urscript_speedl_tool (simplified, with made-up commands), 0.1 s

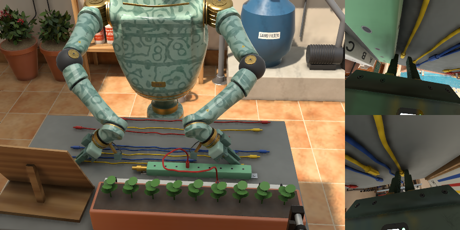R -373 977 1138, -71 70 6, -7 1 -100, 11. L 193 966 1093, 70 72 -6, 8 1 100, 22. Base. Camera 993, -2 57 82, 100 3 0

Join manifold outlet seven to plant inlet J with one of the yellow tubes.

right: speedl(in_tool([0.000, 0.000, 0.000, 0.00, 0.00, 0.00]), a=5)
right: rq_move(255)
left: speedl(in_tool([0.000, 0.000, 0.000, 0.00, 0.00, 0.00]), a=5)
left: rq_move(255)
set_base([0.000, 0.000, 0.00])
